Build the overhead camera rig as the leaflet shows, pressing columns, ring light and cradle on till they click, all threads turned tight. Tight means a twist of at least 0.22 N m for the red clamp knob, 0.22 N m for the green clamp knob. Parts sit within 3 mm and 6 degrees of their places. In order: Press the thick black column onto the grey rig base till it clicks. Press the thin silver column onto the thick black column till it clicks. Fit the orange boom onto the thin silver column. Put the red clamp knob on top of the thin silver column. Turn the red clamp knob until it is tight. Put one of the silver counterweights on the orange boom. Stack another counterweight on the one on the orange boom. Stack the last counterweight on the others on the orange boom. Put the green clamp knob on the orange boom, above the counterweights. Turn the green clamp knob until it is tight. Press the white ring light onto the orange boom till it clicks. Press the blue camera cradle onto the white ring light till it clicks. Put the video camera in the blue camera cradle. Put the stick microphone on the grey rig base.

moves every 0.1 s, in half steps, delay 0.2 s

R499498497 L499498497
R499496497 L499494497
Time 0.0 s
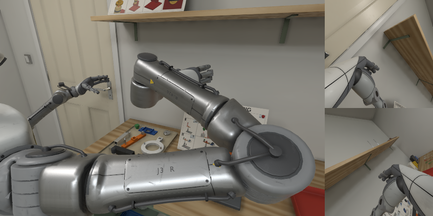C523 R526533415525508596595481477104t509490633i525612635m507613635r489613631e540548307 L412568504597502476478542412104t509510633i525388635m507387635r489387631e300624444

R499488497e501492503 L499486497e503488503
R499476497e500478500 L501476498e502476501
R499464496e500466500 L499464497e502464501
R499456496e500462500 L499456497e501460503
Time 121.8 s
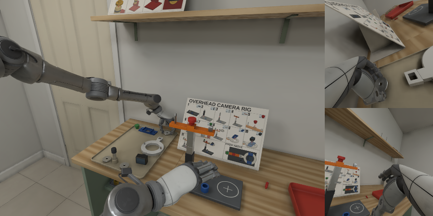C523 R523599354548566557576436511104t509490633i525612635m506613635r489613631e417594262 L506648510500600500401500514039t514478634i526423635m507423635r489455562e414565470

L495408466505520487500t500488498r500498499
L495406452508524482500t501486497i499508498m500507498
L497410442512526479500t501484497
L499418436512528477500t501483497i499509498m500508498
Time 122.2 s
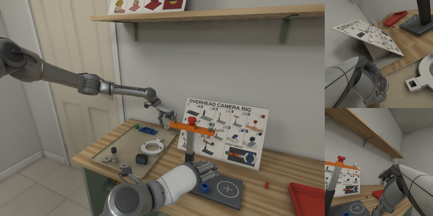C523 R523599354548566557576436511104t509490633i525612635m506613635r489613631e417594262 L506632505508600505404506526039t514478634i526423636m506423635r489453560e399561481

L499424434512528477500t501483497
L501426430514528479500t501483497
L500426428515528482500t501483496
L501424424516528484500t501483496
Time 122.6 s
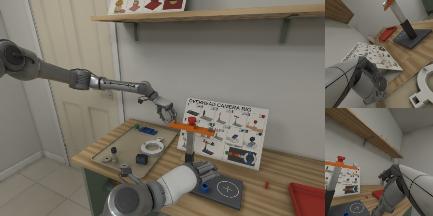C523 R523599354548566557576436511104t509490633i525612635m506613635r489613631e417594262 L507614489527595513414518548039t514478634i526423636m507424635r489453560e387556487

L500426420515528486500t501483496
L503424417513530492500t500484497
L503426417511530498500t500484497
L506426415511530504500t500484497
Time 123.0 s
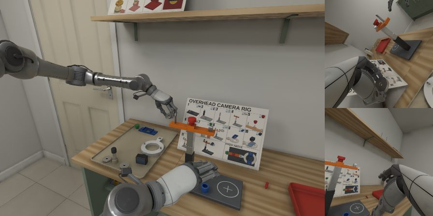C523 R523599354548566557576436511104t509490633i525612635m506613635r489613631e417594262 L508601475537592516426518565039t514478634i526423636m507424635r489453560e385551489

L504430415509530510500t500483497
L506430415506530515500t500483497
L508430416502530520500t500483497
L508434416500528523500t500483496
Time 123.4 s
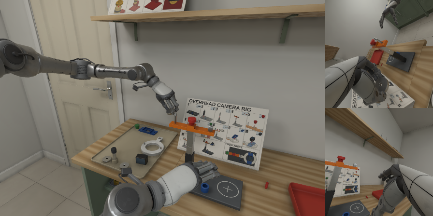C523 R523599354548566557576436511104t509490633i525612635m506613635r489613631e417594262 L510585455533593514443507582039t514478634i526423636m507424635r489453560e394543490

L509438419498528525500t500483496
L508442422495528526500t500483496
L507446426495526526500t500484497
L507450426493526525500t500484497
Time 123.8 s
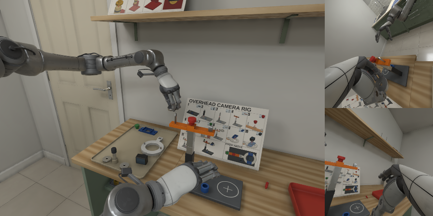C523 R523599354548566557576436511104t509490633i525612635m506613635r489613631e417594262 L511573438518598508461500592039t514478634i526423636m507424636r489453560e410537485

L508456429492524523500t500484497
L508466435493522519500t500483497
L504478444495518513500t500483497
L501496460497514509500t500483496
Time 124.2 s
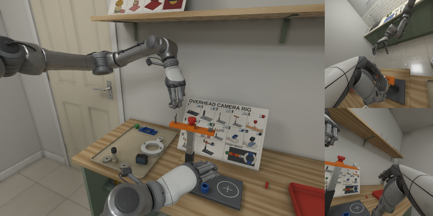C523 R523599354548566557576436511104t509490633i525612635m506613635r489613631e417594262 L512566425504600502476499597039t514478634i526423636m507424635r489453560e426535476

L498512474498510506500t500483496
L498520487t500483496
L498516495t500484497
L497510497t500484497
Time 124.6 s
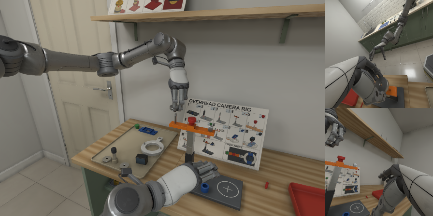C523 R523599354548566557576436511104t509490633i525612635m506613635r489613631e417594262 L513569419500600500483500599039t514478634i526423636m507424636r489453560e431536471

L497504497t500484497
Lt500483497
Lt500483497
Lt500483497
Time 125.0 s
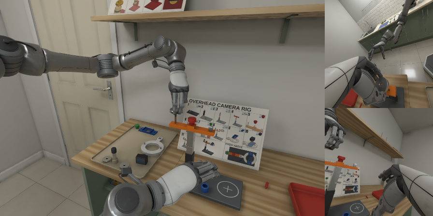C523 R523599354548566557576436511104t509490633i525612635m506613635r489613631e417594262 L513570419500600500483500599039t514478634i526423636m507424636r489453560e431537471

Lt500483496
Lt500483496
Lt500483496
L496498499t500484496
L498504499t500484497
L499508497t500484497
L499510497t500484497
L499506497t499483497
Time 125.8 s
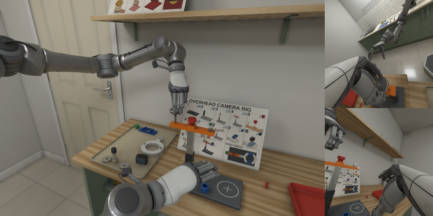C523 R523599354548566557576436511104t509490633i525612635m506613635r489613631e417594262 L513572419500600500483500599039t514478634i526423636m507424635r489453560e431538471

Lt499483497
L496498499t499483497
Lt499483496
Lt499483496
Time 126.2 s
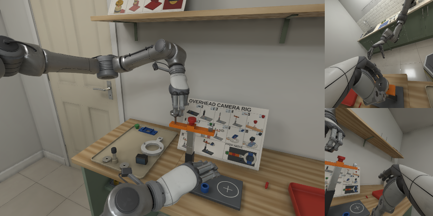C523 R523599354548566557576436511104t509490633i525612635m506613635r489613631e417594262 L513573419500600500483500599039t514478634i526423636m507424635r489453560e431539471

L497496497t499483496
Lt499484497
Lt499484497
L497498497t499484497
L497508497t499483497
L496518499t499483497
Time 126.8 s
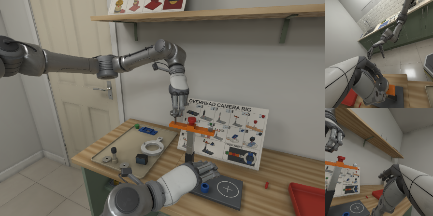C523 R523599354548566557576436511104t509490633i525612635m506613635r489613631e417594262 L513573419500600500483500599039t514478634i526423636m507424635r489453560e431539471

L498524499t499483496
L498524499t499483496
L497524497t499483496
L497522497500502500500t499484496
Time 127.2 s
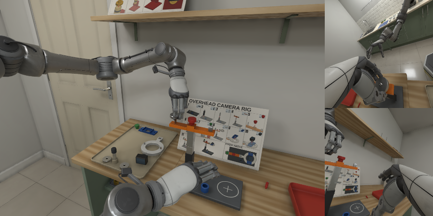C523 R523599354548566557576436511104t509490633i525612635m506613635r489613631e417594262 L513578419500600500483500599039t514478634i526423636m507424635r489453560e430541470

L497518497t499484497
L497512497t499488498i499506499m500506498
Lt500496500i500502500m500502500
Lt500500501i500499500m500499500
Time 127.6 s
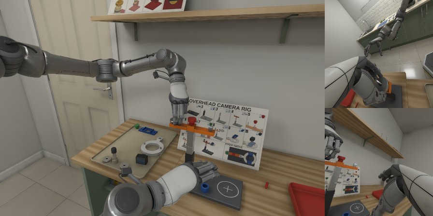C523 R523599354548566557576436511104t509490633i525612635m506613635r489613631e417594262 L513583419500600500484500599039t514478634i526423636m507424635r489453560e430544470

Lt500500499
Lt500500499i500499500m500499500
Li500499500m500499500
Lt500503500i500497500m500497500
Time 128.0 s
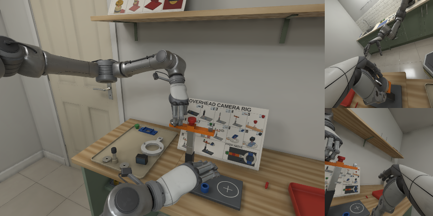C523 R523599354548566557576436511104t509490633i525612635m506613635r489613631e417594262 L513583419500600500484500599042t514480634i526422636m507422636r489453560e430544470

Lt499506501i500492500m500492500r500501503
Lt499508501i500491500m500490500r500503507
Lt499504500r500503507
Lr500502507
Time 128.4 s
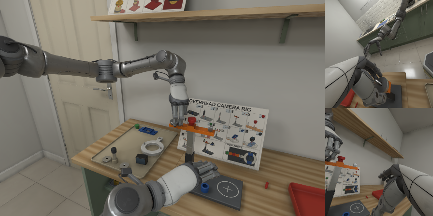C523 R523599354548566557576436511104t509490633i525612635m506613635r489613631e417594262 L513583419500600500484500599055t513485634i526415636m507415636r489454563e430544470

hold
Lr500500503
Lm500501500
Lr500500501
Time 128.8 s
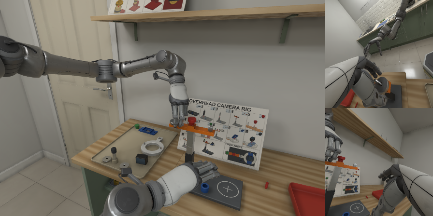C523 R523599354548566557576436511104t509490633i525612635m506613635r489613631e417594262 L513583419500600500484500599059t513486634i526412636m507411636r489456570e430544470

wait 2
L497474497
L491456497499496497500
L460472494499482489500
L423508490500468481500e404506569
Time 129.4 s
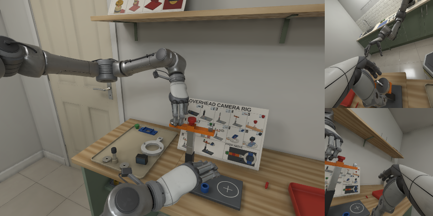C523 R523599354548566557576436511104t509490633i525612635m506613635r489613631e417594262 L512578418501600500481501598058t513486634i526412636m507412636r489456571e430542471

L398546488500456470500e366522576
L390574483498450463500t500499500i500501500e346552561
L396590477492448463500e344602524
L409600477486446466500m500501500e343654477
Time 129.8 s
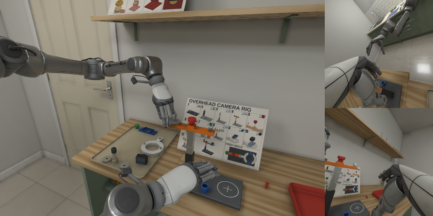C523 R523599354548566557576436511104t509490633i525612635m506613635r489613631e417594262 L492589416523597504451508587058t513486634i526412636m507412636r489456571e403547486

L420608485483444477500e343680433
L426610500481442489500t500499500
L426606517481440506500
L426596531482440521500
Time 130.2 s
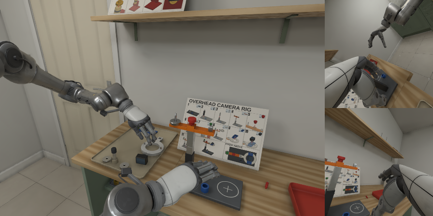C523 R523599354548566557576436511104t509490633i525612635m506613635r489613631e418594262 L478609414534594503425525562057t513486634i526413636m507413636r489456571e369580474

L427574545485444531500
L429554552488448534500
L436538550492458529500
L445532542496466524500
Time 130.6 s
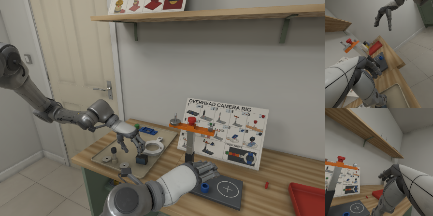C523 R523599354548566557576436511104t509490633i525612635m506613635r489613631e418594262 L461626424512599500403512519056t513485634i526413636m507413636r489456571e350592461

L458532530500474519500
L470536519500480513500
L484534509500488506500
L492530504
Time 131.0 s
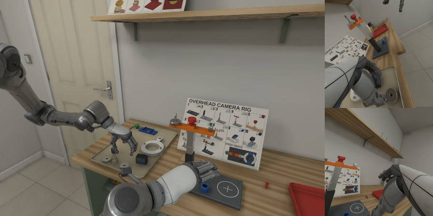C523 R523599354548566557576436511104t509490633i525612635m506613635r489613631e418594262 L453632430502600500400502503056t513485634i526413636m507413636r489456571e343594457

L497518501
L498506499502500501500
hold
hold
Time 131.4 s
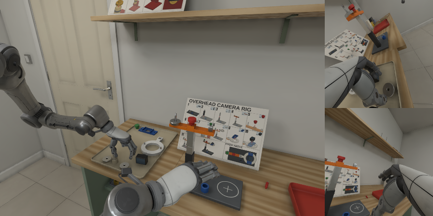C523 R523599354548566557576436511104t509490633i525612635m506613635r489613631e418594262 L452637431500600500400500501056t513485634i526413636m507413636r489456571e342595455

L499518497
L499540497
L497552497
L498552499502498501500
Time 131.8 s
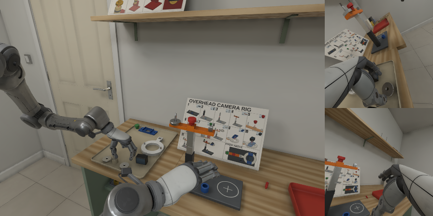C523 R523599354548566557576436511104t509490633i525612635m506613635r489613631e418594262 L452642431500600500400500501056t513485634i526413636m507413636r489456571e342596453

L498542499
L499530497500500500500
L498514499
L496506499
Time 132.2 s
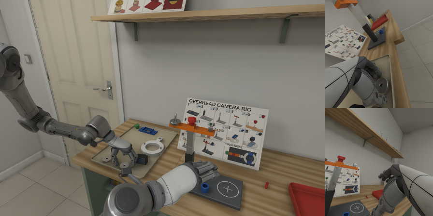C523 R523599354548566557576436511104t509490633i525612635m506613635r489613631e418594262 L452650431500600500400500500055t513485634i526414636m507414635r489456571e341598450

Lt501497500i500504500m500504500
Lt501495500i500505500m500505500
hold
Li500505500m500505500
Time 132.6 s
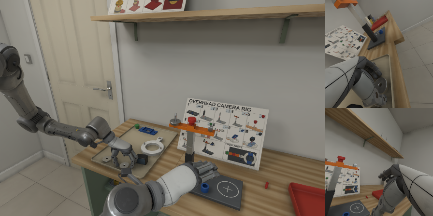C523 R523599354548566557576436511104t509490633i525612635m506613635r489613631e418594262 L453650431501600500400501500054t513484634i526414636m507415635r489456571e341598449

Lt501496500i500506500m500505500
Lt501496500m500505500
Lt501496500m500505500
Lt501496500m500505500
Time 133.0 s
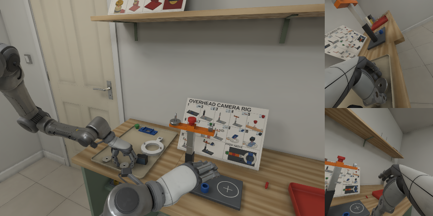C523 R523599354548566557576436511104t509490633i525612635m506613635r489613631e418594262 L453650431501600500400501500048t513482634i526415636m507420635r489456571e341598449

Lt501495500m500505500
Lm500501500
Lt500499500
Li499506500
hold
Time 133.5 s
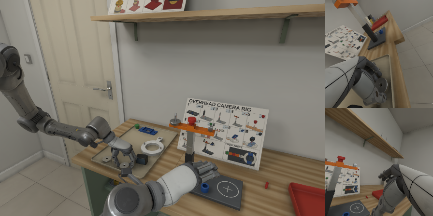C523 R523599354548566557576436511104t509490633i525612635m506613635r489613631e418594262 L453650431501600500400501500046t513481634i526416636m507423636r489456571e341598449

hold
Li500508499
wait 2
Li499507500
Li499506500
hold
Li500507500
Li500508500
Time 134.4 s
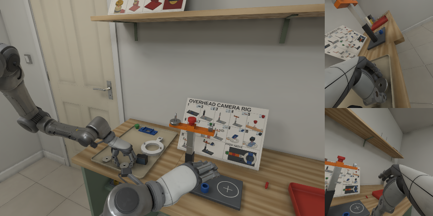C523 R523599354548566557576436511104t509490633i525612635m506613635r489613631e418594262 L453650431501600500400501500043t513481634i526422637m507423636r489456571e341598449

Li500508499
Li499510499
Li499511499
hold
Li499512499
Li499513498
Li499514498
Lt500498500i499511498
Lt501491499i499512497m500504499r500500499
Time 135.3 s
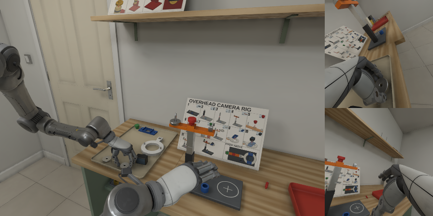C523 R523599354548566557576436511104t509490633i525612635m506613635r489613631e418594262 L453650431501600500400501500042t513482634i527425638m507424636r489456571e341598449

Lt501485498i498515496m500506498r500500497
Lt502482496i498517495m500508497
Lt501483497r500500497
Lt501483497i497518496m500508498r500500497
Lt501484497r500500497
Lt501483497r500500497
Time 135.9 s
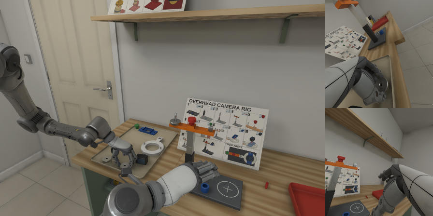C523 R523599354548566557576436511104t509490633i525612635m506613635r489613631e418594262 L453650431501600500400501500038t514479634i527425637m507425635r489456568e341598449

Lt501483497r500499497
Lt501483497i498518495r500499497
Lt500492499i499509498m500504499r500500499
Lt500500499i499500500m500501500r500501502
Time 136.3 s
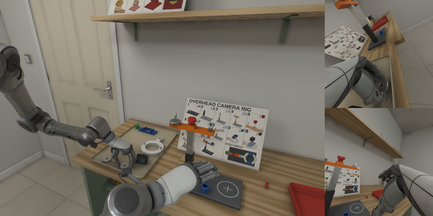C523 R523599354548566557576436511104t509490633i525612635m506613635r489613631e418594262 L453650431501600500400501500038t514479634i526425638m507425635r489456564e341598449

Lt500501500i500499500m500499500
Li500499500m500499500
Li500499500m500499500
Lt500501500i500499500m500499500
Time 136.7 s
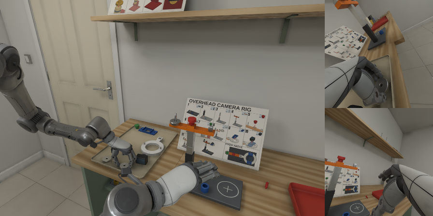C523 R523599354548566557576436511104t509490633i525612635m506613635r489613631e418594262 L453650431501600500400501500042t513481634i526423637m507423636r489456565e341598449

Lt499504500i499495500m500495500
Lt499508500i499491499m500492500r500500503
Lt499509500i499485498m500490500r500500505
Lt499505500i499484498r500500505
Lt500501500i499484498m500495500
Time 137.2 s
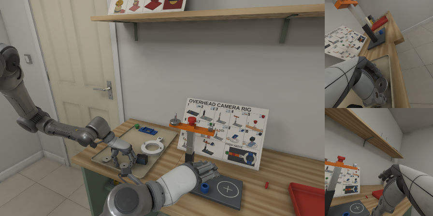C523 R523599354548566557576436511104t509490633i525612635m506613635r489613631e418594262 L452650430501600500400501501054t512488634i525420636m507417635r489457568e341598449

Lm500495500
Li501501500r500500501
Lt501497500
Li501507501m500497501
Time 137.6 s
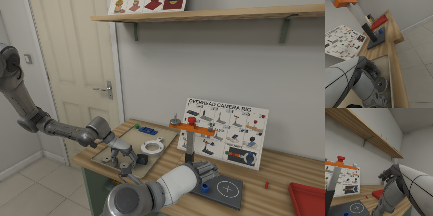C523 R523599354548566557576436511104t509490633i525612635m506613635r489613631e418594262 L452650430499600500400499500063t512489634i525406634m507414634r489457571e341598449

Lt500493500i500505501m500501501
Lt501487499i500508501m500504500r500500497
Lt501482498i499509500m500506499
Lt501484498i499510500r500500497
Lt500491499m500506500r500500497
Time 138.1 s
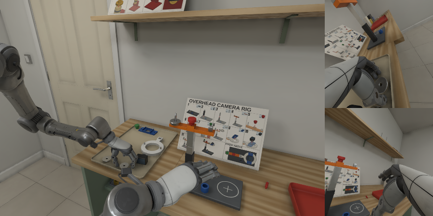C523 R523599354548566557576436511104t509490633i525612635m506613635r489613631e418594262 L453650431500600500400500500051t514480634i526408635m507418634r489457569e341598449

L494494500t499500500i500508500m500503501r500500497
L494478500t498507501i500504500m500500501r500500497
L496460499r500499499
L499450497t498508501m500495500r500499501
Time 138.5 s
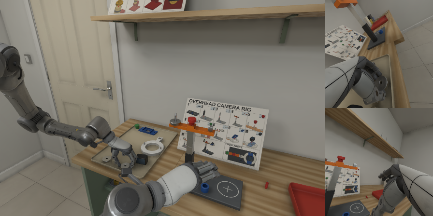C523 R523599354548566557576436511104t509490633i525612635m506613635r489613631e418594262 L452648431500600500400500500045t514478634i525415635m507420635r489456565e341597450

L499452497t499504500i500501500r500500506
L499460497t499505500i500499500m500494500
L498472499
L498484499t500502500i500498500
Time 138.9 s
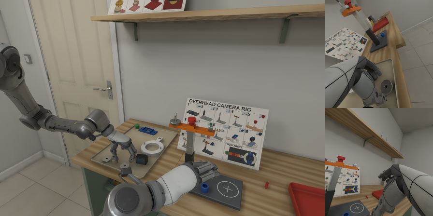C523 R523599354548566557576436511104t509490633i525612635m506613635r489613631e418594262 L452639431500600500400500500055t513485634i525414635m507414635r489456570e342596453

Lr500500501
L499496497
hold
hold
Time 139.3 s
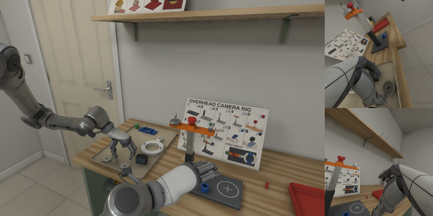C523 R523599354548566557576436511104t509490633i525612635m506613635r489613631e418594262 L452637431499600500400499500057t513486634i525413635m507412635r489456571e343595454

hold
hold
L498500499
hold
L498500499
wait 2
